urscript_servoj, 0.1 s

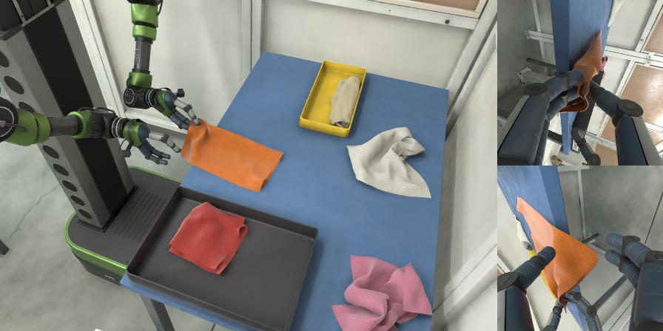R joints -85 -24 77 -99 -82 -47, 308 -50 8, 78 16 -61, -62 0 -79, 61, tips 0 -40 146, 12 39 146, -12 38 146. L joints -78 -20 63 -119 -93 -37, 334 72 35, 93 -17 -31, 32 0 95, 0, tips 0 8 146, 12 -5 148, -12 -5 147. Torso joints 738. Base. Camera 836 -715 892, -25 61 -75, 93 38 0
servoj([-1.4906, -0.4190, 1.3522, -1.7298, -1.4288, -0.8200]) # right
rq_move(131) # right
set_thumb([0.000, -0.040, 0.146]) # right
set_index([0.012, 0.039, 0.146]) # right
set_middle([-0.012, 0.038, 0.146]) # right
servoj([-1.3658, -0.3515, 1.1006, -2.0785, -1.6237, -0.6391]) # left
rq_move(255) # left
set_thumb([0.000, 0.008, 0.146]) # left
set_index([0.012, -0.005, 0.148]) # left
set_middle([-0.012, -0.005, 0.147]) # left
set_torso([0.738])
set_base([0.000, 0.000, 0.0000])

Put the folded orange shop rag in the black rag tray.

rq_move(132) # right
servoj([-1.3895, -0.3535, 1.1022, -2.0667, -1.6443, -0.6456]) # left
set_thumb([0.000, -0.016, 0.132]) # left
set_index([0.012, 0.016, 0.137]) # left
set_middle([-0.012, 0.015, 0.137]) # left
